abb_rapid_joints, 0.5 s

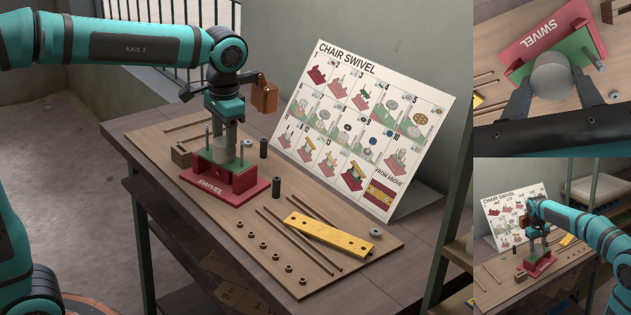R joints 17 -11 113 0 78 -4, 519 -142 118, 1 0 -100, 24 97 0, 53. Camera -212 -989 757, 57 63 -52, 74 -67 0
MoveAbsJ [17.3,-11.1,113.0,0.0,77.6,-3.5], vmax, fine, tool0;
g_MoveTo 52.9;

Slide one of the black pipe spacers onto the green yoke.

MoveAbsJ [17.3,-11.2,112.4,0.0,78.3,-3.5], vmax, fine, tool0;
g_MoveTo 67.9;
